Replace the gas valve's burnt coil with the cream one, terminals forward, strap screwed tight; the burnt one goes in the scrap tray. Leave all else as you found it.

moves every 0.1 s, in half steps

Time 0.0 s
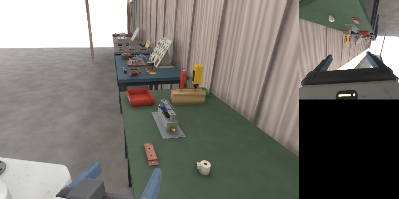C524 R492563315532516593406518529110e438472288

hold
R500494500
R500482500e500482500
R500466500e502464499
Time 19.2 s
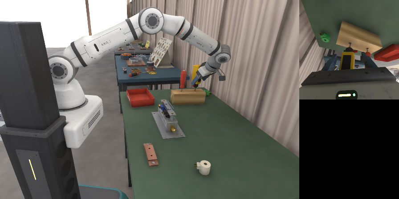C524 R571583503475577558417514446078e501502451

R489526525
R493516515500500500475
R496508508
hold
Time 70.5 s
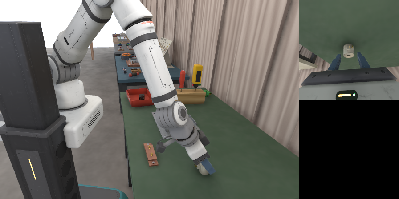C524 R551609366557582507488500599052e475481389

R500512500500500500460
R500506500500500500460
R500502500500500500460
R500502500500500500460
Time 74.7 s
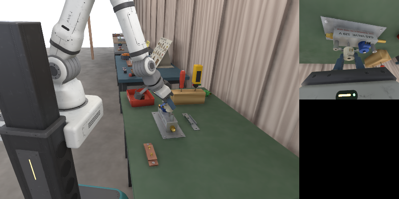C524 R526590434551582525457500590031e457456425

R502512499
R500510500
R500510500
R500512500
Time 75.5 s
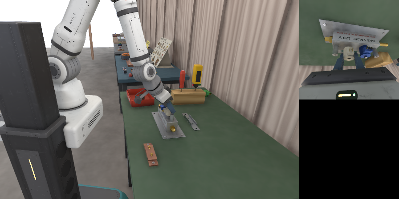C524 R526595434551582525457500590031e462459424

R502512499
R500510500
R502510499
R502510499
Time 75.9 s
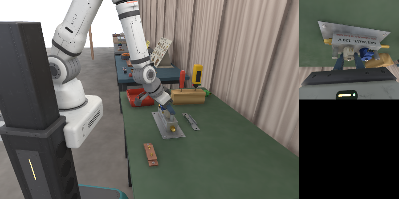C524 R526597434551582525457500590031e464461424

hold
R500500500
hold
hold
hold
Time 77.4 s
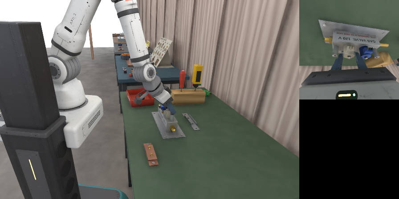C524 R526595434551582525457500590040e463460424

R500454500498498501500
R505458504494492502500
R513470508487482502506
R524488512478472507500
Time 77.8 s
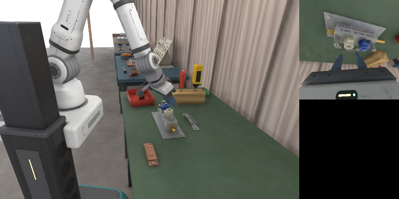C524 R528587434548584524449505586040e455455426

R529502513472464508500
R529510513473464510500
R525512511477466509500
R522512509480470507500
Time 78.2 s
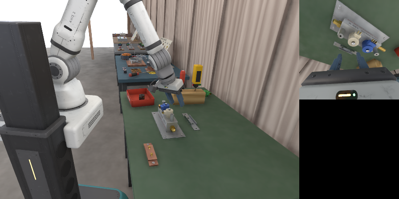C524 R533588437539590519431514571046e459457429

R519512509482470509500
R524518512478464511500
R535526514473454515500
R542536516472444516500
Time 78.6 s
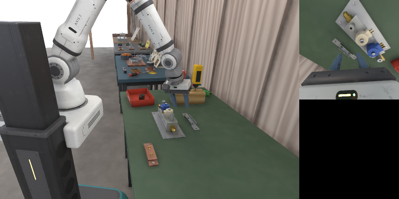C524 R540593440526596513412518544046e466461432

R542542516471440518500
R542546516475438521500
R543550518479438523500
R540554518484444522500
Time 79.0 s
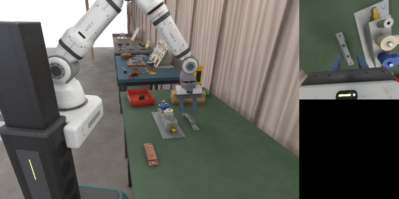C524 R549603444507600505400507500046e480472436

R533554515486452518500
R522538509491468512500
R510518503
hold
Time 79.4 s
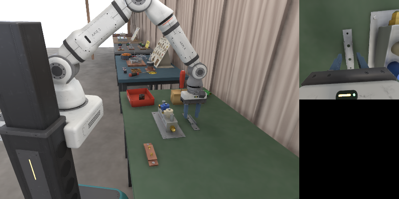C524 R552609446500600500402500481046e489482439

hold
R498500501
R498506501
R497512500
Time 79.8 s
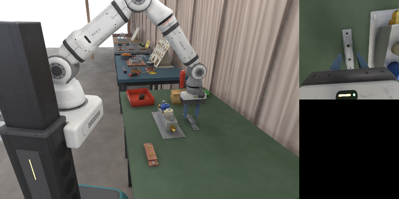C524 R552610446500600500402500481046e489482439

R499520498
R500524500500500500460
R500520500500500500460
R500512500500500500460
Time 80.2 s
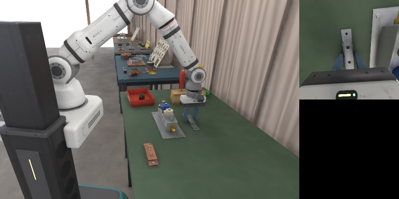C524 R552614446500600500402500481032e491484440

R500502500500500500464
R500500500
hold
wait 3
R500486500
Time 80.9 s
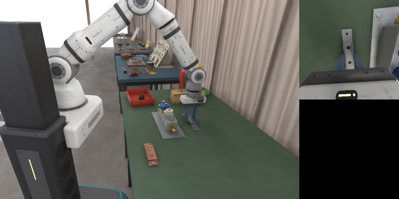C524 R552614446500600500402500481027e491484440

R497470500
R482446496
R462430493
R443418490
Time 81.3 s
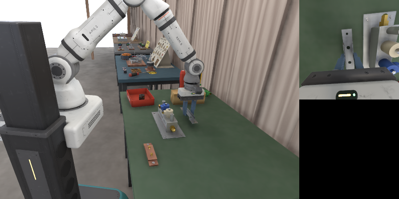C524 R547603445500600500402500481027e485477439

R429420488
R417432484
R408446483
R414464484
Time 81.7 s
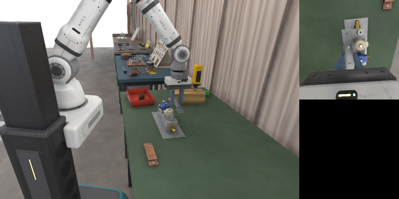C524 R530590442500600500402500481027e469463437

R428480486
R457492492
hold
hold
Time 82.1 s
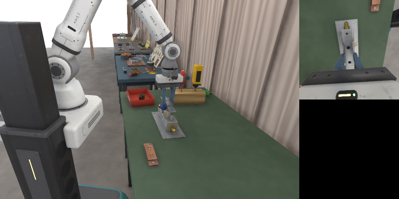C524 R523588440500600500402500481027e461459436

hold
R501504502
R501510502
R501514502500498500500
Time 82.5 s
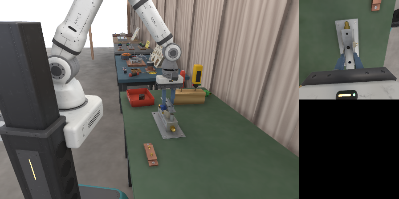C524 R523590441500600500402500481027e462459436

R500514500
R500514500
R500512500
R500508500
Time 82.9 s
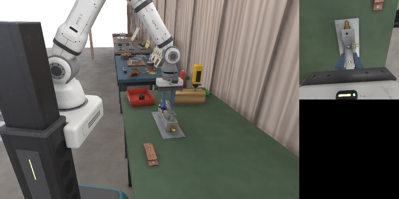C524 R523592440500600500402500480027e465460436

R500502500
hold
hold
R500502500500500500513
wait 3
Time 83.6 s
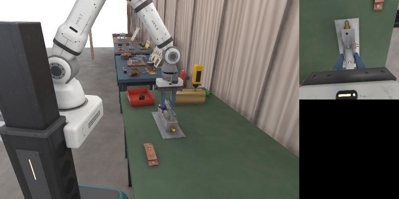C524 R523592440500600500402500480039e465460436

hold
hold
R500494500
R500484500
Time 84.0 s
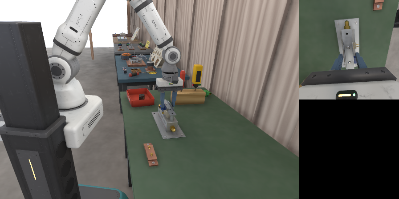C524 R523592440500600500402500480040e465460436

R499468498
R499452498
R491452482
R481472454
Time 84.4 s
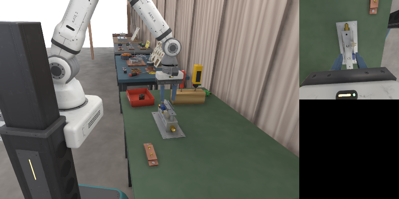C524 R522583438500600500402500480040e459457435

R468498426501502502480
R463518408
R459532401500500500500
R458542399
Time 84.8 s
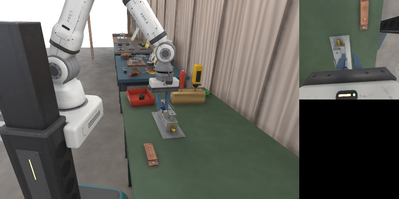C524 R515587419500600501402500481020e456456428

R459548404
R460554408
R464560410
R463566413
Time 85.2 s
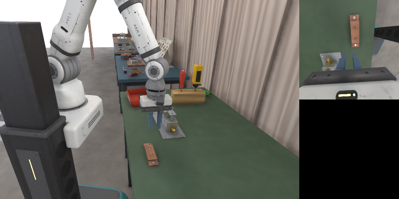C524 R507599400500600501402500481020e460459417

R469560424
R477544445
R486526468
R495510486500500500500
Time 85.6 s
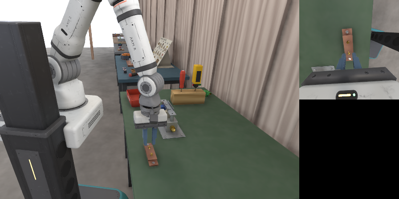C524 R503607390500600500402500481020e465464407

hold
hold
hold
R501506502
R500514500
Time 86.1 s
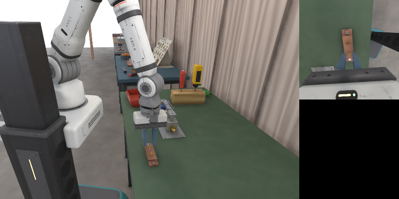C524 R503607390500600501402500481020e465465407

R502518499
R502516499500500500480
R500510500
hold
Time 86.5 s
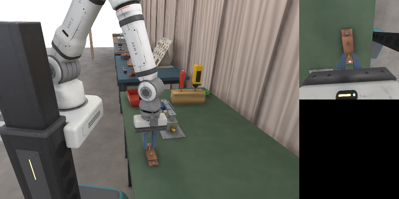C524 R503611390500600501402500481015e468467406

hold
R500500500
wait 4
R500496500
R501490502
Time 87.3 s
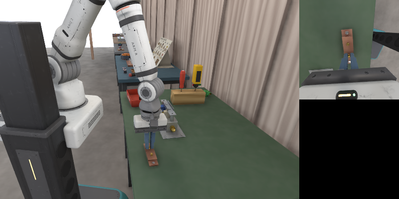C524 R503611390500600501402500481008e468467406

R500478503
R503468508
R515454524
R531446542498500501500
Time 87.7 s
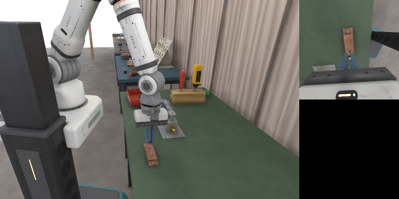C524 R504604392500600501402500481008e464463409

R541440556
R547440565
R552446571
R556456576
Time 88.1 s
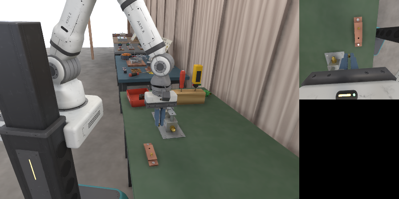C524 R513592405499600500402499481008e460458419

R558468579
R558476579
R547486567
R534494550
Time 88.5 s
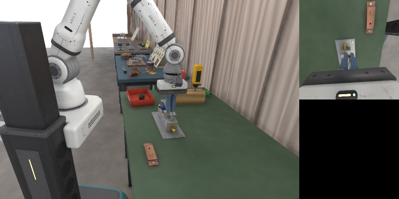C524 R524587420499600500402499481008e462459427

R519498526
hold
hold
hold
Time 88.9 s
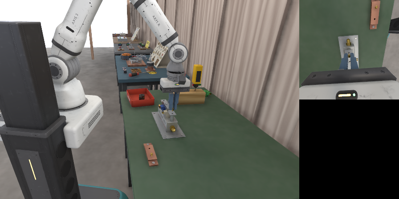C524 R527587424499600500402499481008e463460428

hold
R500506500
R500512500
R500516500
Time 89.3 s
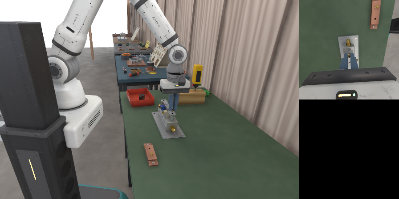C524 R527589424499600500402499481008e464460428

R500516500
R500516500499500498500
R500514500
R500510500
